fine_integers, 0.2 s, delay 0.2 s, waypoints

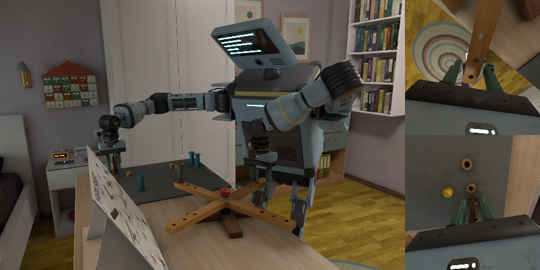R 477 -595 52, -1 -1 -100, 86 -51 -1, 30. L 346 58 59, 1 1 -100, -19 -98 -1, 52. Base. Camera 1341 469 482, -81 -54 -22, -55 84 -3
47715,-59510,5208,-27252,-15628,215,2998,34602,5839,5899,-31188,2970,-73,5246,0,0,0

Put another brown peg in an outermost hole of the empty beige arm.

47713,-59511,4508,-27236,-15623,370,2998,34590,5848,5909,-31160,3140,106,5246,18,7,0
